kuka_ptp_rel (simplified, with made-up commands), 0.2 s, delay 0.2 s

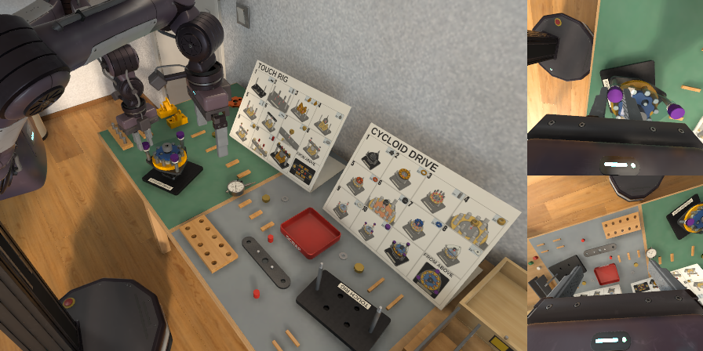R joints -31 146 46 95 -83 45 135, 485 -242 399, 0 0 -100, 0 100 0, 110. L joints 105 41 -115 123 -71 1 98, 381 147 138, 0 1 -100, 95 30 1, 24. Torso joints 782. Base. Camera 300 -854 869, 33 65 -68, 89 -45 0

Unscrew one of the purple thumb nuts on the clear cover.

R: PTP_REL {A1 0.07, A2 0.20, A3 -0.01, A4 -0.24, A5 -0.15, A6 0.20, A7 -0.18}
L: PTP_REL {A1 -0.11, A2 0.17, A3 0.22, A4 0.02, A5 -0.15, A6 -0.03, A7 22.74}
L: GRIP(39.4)
SET_torso({t1 -1.5})
